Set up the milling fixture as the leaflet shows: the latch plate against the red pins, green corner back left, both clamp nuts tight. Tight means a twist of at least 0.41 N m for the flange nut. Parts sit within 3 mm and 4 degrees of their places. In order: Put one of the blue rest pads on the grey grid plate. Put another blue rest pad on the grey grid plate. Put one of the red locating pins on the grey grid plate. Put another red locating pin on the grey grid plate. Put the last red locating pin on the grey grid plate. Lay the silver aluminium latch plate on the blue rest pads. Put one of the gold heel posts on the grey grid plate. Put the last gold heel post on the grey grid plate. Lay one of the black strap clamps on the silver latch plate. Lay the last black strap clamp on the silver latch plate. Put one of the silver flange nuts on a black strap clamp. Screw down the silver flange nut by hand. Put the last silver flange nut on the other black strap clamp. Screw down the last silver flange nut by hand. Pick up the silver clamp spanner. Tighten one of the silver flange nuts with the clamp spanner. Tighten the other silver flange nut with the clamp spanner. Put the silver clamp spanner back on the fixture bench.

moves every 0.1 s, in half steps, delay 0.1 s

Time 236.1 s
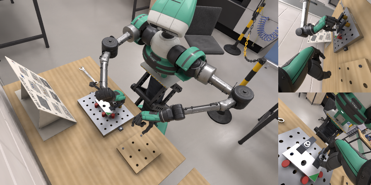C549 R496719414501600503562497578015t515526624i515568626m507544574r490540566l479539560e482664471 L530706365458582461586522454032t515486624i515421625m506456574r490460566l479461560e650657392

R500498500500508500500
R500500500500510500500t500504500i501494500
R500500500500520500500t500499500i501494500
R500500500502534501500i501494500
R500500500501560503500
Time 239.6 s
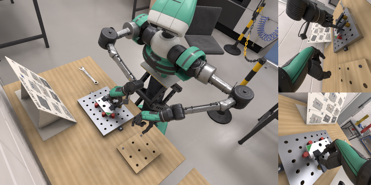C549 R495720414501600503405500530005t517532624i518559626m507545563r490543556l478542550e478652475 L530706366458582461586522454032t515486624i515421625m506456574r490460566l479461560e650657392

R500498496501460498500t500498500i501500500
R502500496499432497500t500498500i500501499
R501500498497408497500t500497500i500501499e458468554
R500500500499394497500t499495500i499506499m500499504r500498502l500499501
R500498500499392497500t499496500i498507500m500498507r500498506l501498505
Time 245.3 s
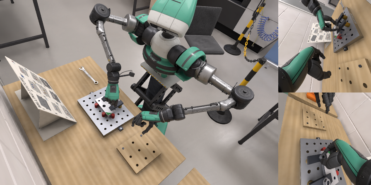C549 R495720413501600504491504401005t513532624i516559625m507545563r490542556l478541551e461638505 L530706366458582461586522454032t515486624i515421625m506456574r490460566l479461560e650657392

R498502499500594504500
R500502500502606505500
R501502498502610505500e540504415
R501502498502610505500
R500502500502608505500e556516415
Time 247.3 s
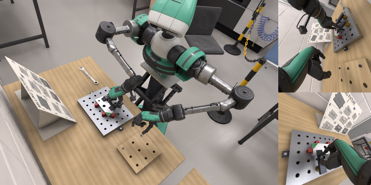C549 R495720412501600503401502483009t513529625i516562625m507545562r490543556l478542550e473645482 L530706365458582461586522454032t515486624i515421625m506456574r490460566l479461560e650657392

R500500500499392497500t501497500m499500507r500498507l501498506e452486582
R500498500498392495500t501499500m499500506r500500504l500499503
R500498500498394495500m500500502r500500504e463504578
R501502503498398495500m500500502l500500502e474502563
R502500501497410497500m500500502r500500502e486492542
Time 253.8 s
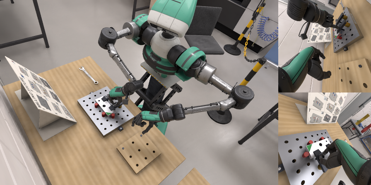C549 R495720414501600503405500531005t516532625i516559625m507545563r490543556l478542551e478652475 L530706366458582461586522454032t515486624i515421625m506456574r490460566l479461560e650657392

R499498497500462500500t501498500i500501500
R499498497499434497500t501498500i500501500
R501500498498410495500t501497500i500503500e459472552
R500500500497398497500t500495500i500506500m500501503r500499502l501498502
R499498502497396497500t499496500m500500505r500499506l500498505
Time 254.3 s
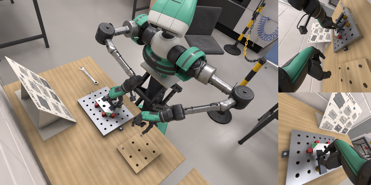C549 R495720412501600503403502475011t516529625i516563625m507545563r490542556l478541551e470646485 L530706365458582461586522454032t515486624i515421625m506456574r490460566l479461560e650657392

R500500500499396497500m500499504l501498505e454486578
R500500500497394497500m500498507l500499503
R502500501498394495500r500500502l500500502
R502500501498398495500m500500505r500500502l500500502e473504565
R500500500497410497500r500500502e487488543
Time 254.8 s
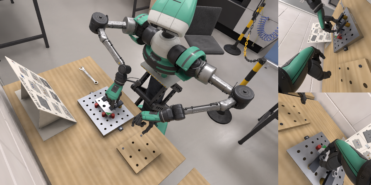C549 R496721413501600504467504406015t515526625i516568626m507543572r490541563l478539557e460645504 L530706366458582461586522454032t515486624i515421625m506456574r490460566l479461560e650657392

R500498500497420497500r500500502l500500502
R501496498498426495500r500500502
R500500500498428495500m499500501
R500498500498430495500e487578505
R500498500499426497500m500500501e491604500
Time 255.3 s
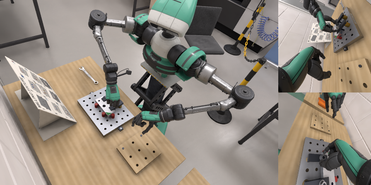C549 R496720413500600503538503407016t515525625i516568626m506544574r490541566l478539559e457652509 L530706366458582461586522454032t515486624i515421625m506456574r490460566l479461560e650657392

R499500502499412497500
R499498502498400495500
R503502503500394496500
R502500501499394497500
R500500500499394497500e547506409
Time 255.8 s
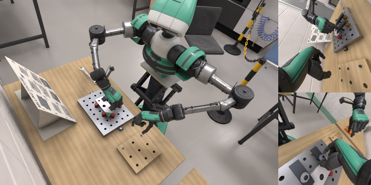C549 R496720413501600503595500469016t515525625i516568626m507544574r490541566l478539559e462668496 L530706366458582461586522454032t515486624i515421625m506456574r490460566l479461560e650657392

R500500500499394497500e556490405
R500500500499394497500
R500498500501396498500e573484415
R500500500500396500500
R500498500499408502500
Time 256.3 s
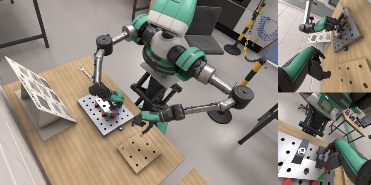C549 R496720413503600503580496560016t515525625i516568626m507544574r490541566l478539559e479666474 L530706365458582461586522454032t515486624i515421625m506456574r490460566l479461560e650657392

R499498502501446503500
R497498501
hold
hold
hold
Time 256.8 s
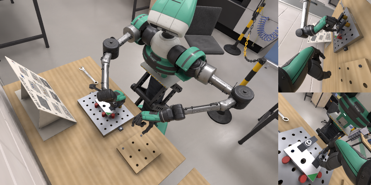C549 R496720414502600503555496583016t515525625i516568626m507544574r490541566l478539559e483665470 L530706366458582461586522454032t515486624i515421625m506456574r490460566l479461560e650657392

R499500502t500502500i499498500
R497502501500504500500t500506500i500495500
R497500501500508500500i500494500
R499500502500512500500t500506500i501494500
R499500502499520502500t500505500i501494500
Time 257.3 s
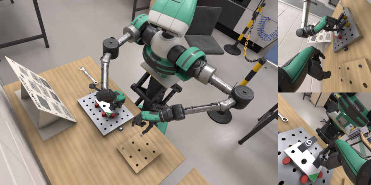C549 R496720414501600503559497581008t515530625i515563626m507544574r490541566l478539559e482665471 L530706365458582461586522454032t515486624i515421625m506456574r490460566l479461560e650657392

R500500500499532502500t500501500i500494500e480498515
R500500500501560503500t501503499i500498499
R500500500501588503500t501510497i501491497m500500499r500500499e441506559
R499500502501602503500t502518494i502485494m500500497r500500497l501500497
R499498502499606502500t503522492i503480492e430504587
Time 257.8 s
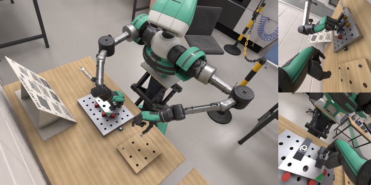C549 R496720413500600503588498548006t514531625i516560626m507544574r490541565l478539559e475666478 L530706365458582461586522454032t515486624i515421625m506456574r490460566l479461560e650657392

R500498500499606502500m500500497r500500497
R500500500499606502500m500500497r500500497l501501498e447492593
R500500500499606502500t504520493m500500497l501501498
R498500499499604502500m500500497r500500497l501501498e467468577
R498502499499596502500m500500497l500500498
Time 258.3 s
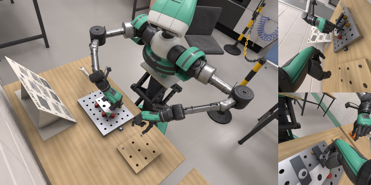C549 R496721413500600504589502455004t513533624i516559625m507544570r490541561l479540555e459665501 L530706366458582461586522454032t515486624i515421625m506456574r490460566l479461560e650657392

R498502499499588502500m500500497r500501497l500500498e491436535
R498502499501584503500
R497502501501578503500m500500497l500501498
R497504501501576503500m500500497r499501498e503478499
R496504500503580503500
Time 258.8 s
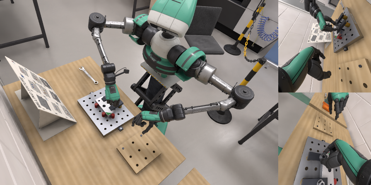C549 R495720413501600503522503402004t514533624i516559625m507544565r490541557l479541552e457649510 L530706366458582461586522454032t515486624i515421625m506456574r490460566l479461560e650657392

R496504500503588503500
R496504500503594503500
R496504500503600503500
R496504500503604503500e531500426
R497504503503606503500
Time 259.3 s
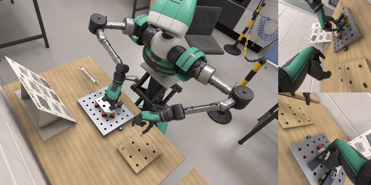C549 R495720413502600503450503414005t516532625i516558625m507544563r490542556l479541551e460649502 L530706366458582461586522454032t515486624i515421625m506456574r490460566l479461560e650658392

R497502503505606504500e547512416
R497502501505606504500
R499502502505606504500e554524423
R499502502505606504500e554520434
R501500503504586502500e547504449
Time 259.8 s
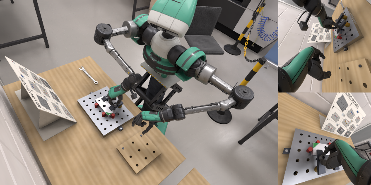C549 R495721413501600502400501502005t514531625i516557625m507544563r490542556l479541551e474653478 L530706366458582461586522454032t515486624i515421625m506456574r490460566l479461560e650657392

R501500503504546502500
R499500502
hold
hold
R500498500501498498500t502513497i501491497
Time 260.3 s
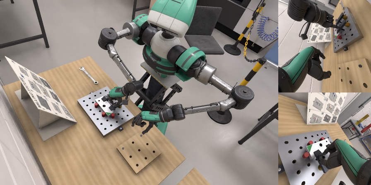C549 R495720413500600503405500531005t514531625i516558625m507544563r490542556l479541551e478653475 L530706366458582461586522454032t515486624i515421625m506456574r490460566l479461560e650657392

R503496497501492498500t500501500i500499500
R503496497501478498500t500499500i500501500
R501496498499462497500t500498500
R501498498499434497500t500497499i500501499e471472535
R501500498499408497500t500497500
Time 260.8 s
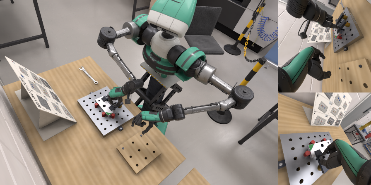C549 R495720413501600503401501516008t514530625i516560625m507544563r490542556l479541551e476651477 L530706365458582461586522454032t515486624i515421625m506456574r490460566l479461560e650657392

R502500501499396497500t501495500i500507500m500499503r500499502l500499502
R500500500497394497500t501497500i499507500m500500504r500499506l500498505e450480576
R500500500498394495500m500500504r500499506
R500498500498394495500m499500507e455498585
R502500501498392495500r500500502l501500502e465500578
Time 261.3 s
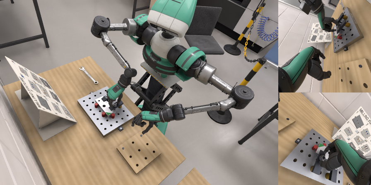C549 R495720412501600504435504424016t514525624i515568625m507544567r490541562l478539556e462645498 L530706366458582461586522454032t515486624i515421625m506456574r490460566l479461560e650657392

R502500501498394495500m500500505r500500502
R500498500498408495500r500500502l501500502e487492543
R502502501498420495500m500500502r500500502l500500502
R501496498497426497500r500500502
R500500500498428495500l500500501
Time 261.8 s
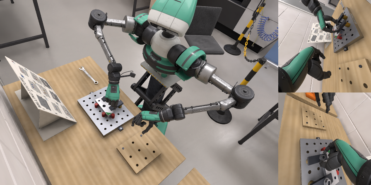C549 R496720413500600504509504401016t514525624i515569625m507543573r490541564l479539558e459644508 L530706366458582461586522454032t515486624i515421625m506456574r490460566l479461560e650656392

R500498500498428495500e488576508
R500498500498422495500e494604493
R499500502499410497500
R499498502499398497500
R501500503500392496500
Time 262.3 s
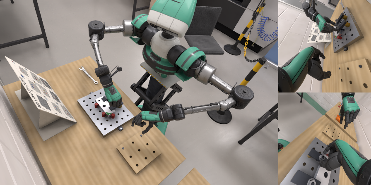C549 R496720413500600503573502432016t514525624i515569625m506543574r490541566l478539559e458663506 L530706366458582461586522454032t515486624i515421625m506456574r490460566l479461560e650657392

R502500501500392496500
R500500500499392497500
R499500502499392497500e561486404
R501500503499392497500
R500498500500392500500
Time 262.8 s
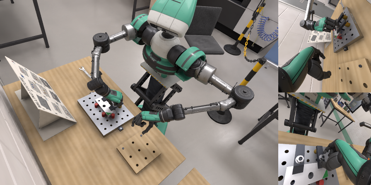C549 R496720413502600502594498533016t514525624i515569625m506543574r490541566l479539559e473667480 L530706365458582461586522454032t515486624i515421625m506456574r490460566l479461560e650657392

R500498500500392500500e575482426
R500498500500406500500e560472444
R498498499501446503500
hold
R497498501501498503500
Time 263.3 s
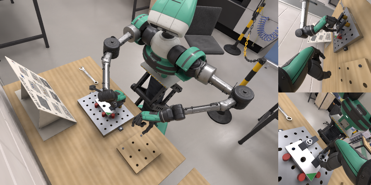C549 R496720413502600503548496588016t514525624i515569625m506543574r490541566l479539559e484663469 L530706365458582461586522454032t515486624i515421625m506456574r490460566l479461560e650657392

hold
Rt500504500i500497500
R500502500500502500500t500505500i500496500
R498504499500506500500
R498502499499508502500t500504500i500496500
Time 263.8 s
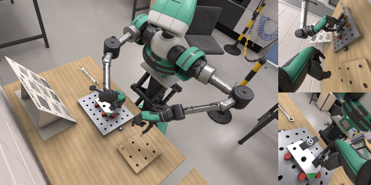C549 R496720413501600503548496588012t514528624i515567625m506543574r490541566l479539559e485663469 L530706365458582461586522454032t515486624i515421625m506456574r490460566l479461560e650657392

R500500500499512502500t500504500i500496500
R500498500500522500500t500504500i500496500
R500498500500538500500t501504500i501496500
R501500503501566503500t501499500i501496500e458504536
R501500503501592503500t501506498i501495498
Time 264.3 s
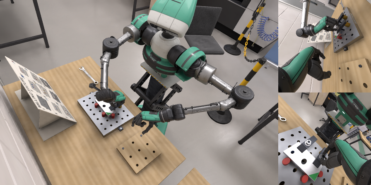C549 R496720413501600503563497577005t514532625i515562625m506543574r490541566l479539559e482664471 L530706365458582461586522454032t515486624i515421625m506456574r490460566l479461560e650657392

R499500502501604503500t502514496i502488496m500500497r500500497l501501498e429506575
R499500502501606503500t503522492i503483493
R500498500499606502500m500500497r500500497l501500497e435496591
R500500500499606502500i502482493m500500497r500500497l500500498
R502500501499606502500m500500497l500500498e454480589
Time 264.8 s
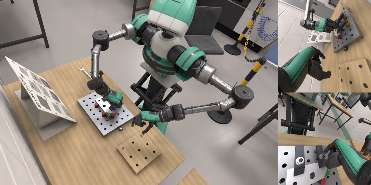C549 R495721413500600504599501487003t513534624i517560625m506543571r490541563l479539557e462664495 L530706365458582461586522454032t515486624i515421625m506456574r490460566l479461560e650657392

R500500500499604502500t505519493m500500497r500500497l500500498
R500500500499596502500e477456560
R501502498499590502500t504520493i503483494m500500497r500501497l501501498e490430542
R501502498499582502500
R501502498502574501500m500500497r500501498l500501498
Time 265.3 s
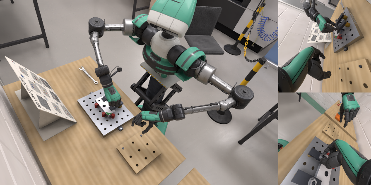C549 R495721413500600503558502419004t515533624i516559625m506543567r490541559l479540554e457654508 L530706366458582461586522454032t515486624i515421625m506456574r490460566l479461560e650657392

R501502498502572501500
R500504500503574503500m500501498r500501498l500501498e506486492
R499502497503580503500e496532489
R497502497501588503500
R496502498502598505500
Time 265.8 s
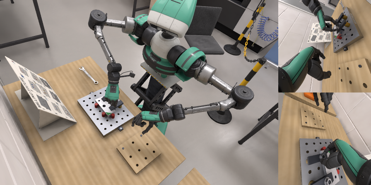C549 R495721413502600504492504400004t514533624i516559625m506544564r490542556l479541551e458647508 L530706366458582461586522454032t515486624i515421625m506456574r490460566l479461560e650657392

R496502498502604505500
R496502498502606505500e540502417
R496502498504606506500
R496502498504606506500e553512412
R498500499505608504500e557508418
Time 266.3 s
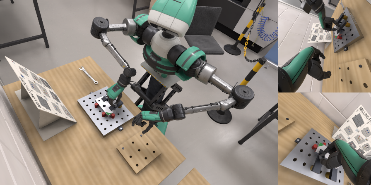C549 R495721413502600502411503455005t514532624i516558625m506544564r490542556l479542551e468649487 L530706366458582461586522454032t515486624i515421625m506456574r490460566l479461560e650657392

R498500499505608504500
R498498499505606504500
R498498499505606504500e548554447
R500498500503590503500t507522492i502485494m500501499r499501500e540540461
R500498500504550502500
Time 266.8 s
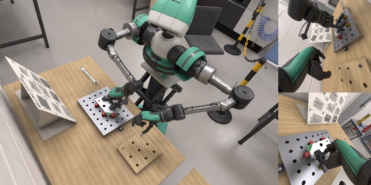C549 R495721413501600502412500548004t511533624i516559625m506544564r490542556l479542551e480658472 L530706366458582461586522454032t515486624i515421625m506456574r490460566l479461560e650657392

R500498500502516501500
R499498502502504501500t510521493
hold
Rt506513496i501490497
R501494503501496498500t500502499i500498499
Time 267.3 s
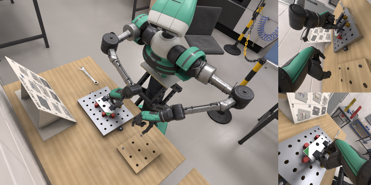C549 R495721413500600503420499559005t512533624i516560625m507545563r490543556l478542551e481658471 L530706366458582461586522454032t515486624i515421625m506456574r490460566l479461560e650657392

R503494503501488498500t499500500i500501500
R504494502501474498500t499499500i500501500
R502496501501456498500t500499500i500502500e482496516
R500496500499430497500t500498500i500502500
R500498500499410497500t501493500i500507500m500499503r500499502l500499501
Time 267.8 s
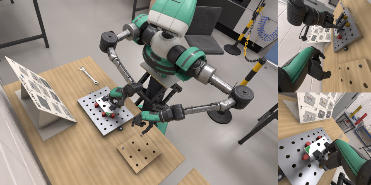C549 R495720413501600503407500537008t511531624i516562625m507545563r490543556l478542551e477656475 L530706365458582461586522454032t515486624i515421625m506456574r490460566l479461560e650657392

R500500500499402497500t502494500m500499504r500497504l500499503
R500500500497400497500t503495500m500499507r500498507l501497504
R498500499497400497500m500500506r500500504l501499505e451480570
R498500499497400497500m500500506r500500503
R500500500500400496500t501500500m500500502r500500502l500500503e458490578
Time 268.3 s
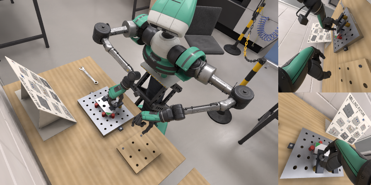C549 R495720413501600503414502448018t514524624i516569625m507544570r490541562l479539556e464651492 L530706366458582461586522454032t515486624i515421625m506456574r490460566l479461560e650657392

R501498498498400495500m500500502r500500502
R500500500498402495500m500500502r500500502l500500502e469502574
R500502500498404495500i499500500r500500502
R500500500497410497500e487502544
R500498500497416497500
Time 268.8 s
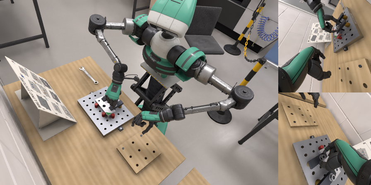C549 R496720413500600504489504401018t515524624i515569625m507544574r490541565l478539559e457651508 L530706366458582461586522454032t515486624i515421625m506456574r490460566l479461560e650657392

R502498501498420495500
R502502501499422493500
R498500499498420495500e498566495
R497500501500412496500
R499500502500404496500
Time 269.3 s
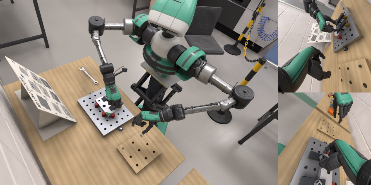C549 R496720413500600503560502420018t515524624i515570625m507544574r490541566l478539559e457662508 L530706366458582461586522454032t515486624i515421625m506456574r490460566l479461560e650657392

R502498501500400496500
R504498502500400496500
R502498501500400496500e542512416
R500492500499414497500
R500472500501452498500
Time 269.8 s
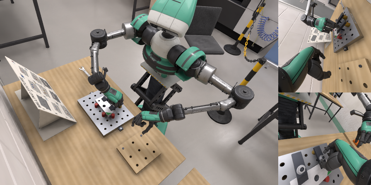C549 R496720414501600503599499490018t515524624i515570625m507544574r490541566l478539559e464668493 L530706366458582461586522454032t515486624i515421625m506456574r490460566l479461560e650657392

R501456503
R501452503
R500462500
R500480500e500484496
hold
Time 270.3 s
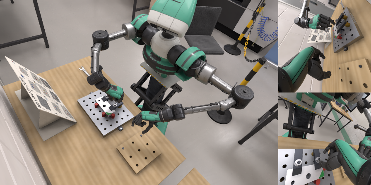C549 R496710414502600503599498511018t515524624i515570625m507544574r490541566l478539559e467664488 L530706366458582461586522454032t515486624i515421625m506456574r490460566l479461560e650657392

hold
hold
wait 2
R502500501
hold
hold
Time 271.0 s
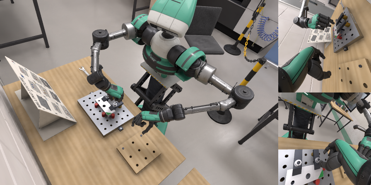C549 R496710414501600503599498511018t515524624i515570625m507544574r490541566l478539559e466664488 L530706365458582461586522454032t515486624i515421625m506456574r490460566l479461560e650657392

R499500502
Rt500497501i500503501
Rt500488502i499514502
Rt500475501i500526500
Rt501469498i501529498
Rt501475497i501522497
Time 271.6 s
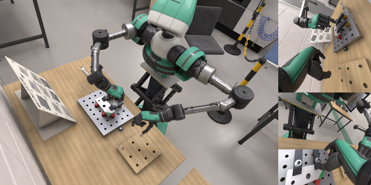C549 R496710414501600503599498511053t515502626i515595626m507544574r490541566l478539559e466664488 L530706365458582461586522454032t515486624i515421625m506456574r490460566l479461560e650657392

hold
hold
hold
R487504518500494500500t500501500i500498500
R471512540500490500500t500507501i500493501
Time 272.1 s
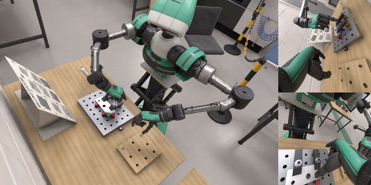C549 R495710415501600503599498512070t515488623i515603625m507544574r490541566l478539559e466664489 L530706365458582461586522454032t515486624i515421625m506456574r490460566l479461560e650657392

R454518563499486497500t500512501i500488500
R443522578500482496500t500514500i500492499e470510561
R438524584502480496500t500512495i500495498e472506566
R439526587502480496500t500512488i500494490e476508564
R439528587502480496500t500512484i500489483e480510563
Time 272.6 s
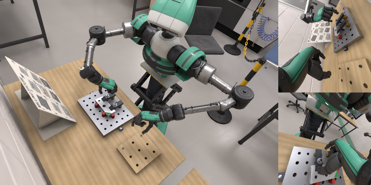C549 R481717435504600503596496528043t516508619i515587623m507544574r490541566l478539559e458667505 L530706366458582461586522454032t515486624i515421625m506456574r490460566l479461560e650657392

R437526586502480496500t500510487i501490484e484508561
R437524586502480496500t501511493i501491491e487506558
R437526586502480496500t500505499i500501501e490506557
R437526586502480496500t500504499i500496499m500499499r500500499e493504554
R439526587503480497500t500499499m500499500r500499500e496504553
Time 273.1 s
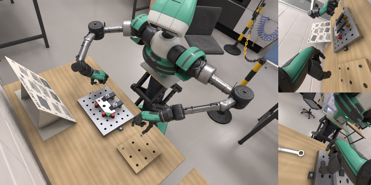C549 R466723456506600504590493543025t516521607i516577610m507544574r490541566l478539559e455668518 L530706366458582461586522454032t515486624i515421625m506456574r490460566l479461560e650657392

R439526587503480497500t500502499i501493498e497494547
R438526584502480496500t501502500r500500501e497486545
R436526583502478496500e500490539
R440526580502478496500e502498538
R451528570501482498500t500501499i501498499e502502529
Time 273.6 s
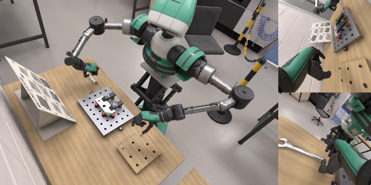C549 R448730481509599507578489561019t517523607i517570607m507543574r490540566l478539559e455667534 L530706366458582461586522454032t515486624i515421625m506456574r490460566l479461560e650657392

R463530553501488498500t500505498i501494498m500500498r500500497l500500498
R477534531t500499500i500499500m500501500r500500499l500500501
R490538513502498501500t500500501i499502501r500500501
R497524503l501500501
R500508500r500500501
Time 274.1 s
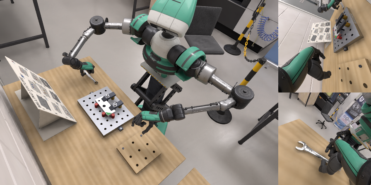C549 R443739489510599508575487565017t517524607i517569607m507544574r490540566l478539560e455669536 L530706366458582461586522454032t515486624i515421625m506456574r490460566l479461560e650657392

hold
hold
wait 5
R498498499
hold
hold
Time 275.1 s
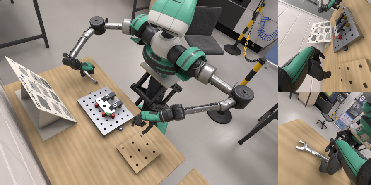C549 R443739489510599508575488565017t517525607i517569608m507544574r490540566l479539559e455669536 L530706366458582461586522454032t515486624i515421625m506456574r490460566l479461560e650657392

hold
R499508502
R498514504
R498518504
R499518502
R500516500
